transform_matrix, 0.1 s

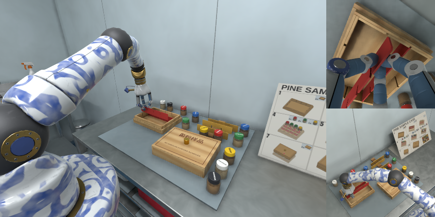R 621 288 939, 9 -2 -100, 100 2 9, 0, tips 0 -12 146, 5 2 145, -5 2 145. Base. Camera 69 -336 1282, 69 61 -39, 65 -76 -5
matrix: -0.021 0.995 0.094 0.621 0.999 0.023 -0.024 0.288 -0.026 0.094 -0.995 0.939; gripper: 0.000; thumb: 0.000 -0.012 0.146; index: 0.005 0.002 0.145; middle: -0.005 0.002 0.145
base: 0.000 0.000 0.000

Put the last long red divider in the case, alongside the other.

matrix: -0.023 0.995 0.102 0.621 0.999 0.027 -0.031 0.289 -0.034 0.101 -0.994 0.935; gripper: 0.013; thumb: 0.000 0.005 0.135; index: -0.016 -0.010 0.129; middle: 0.016 -0.009 0.129
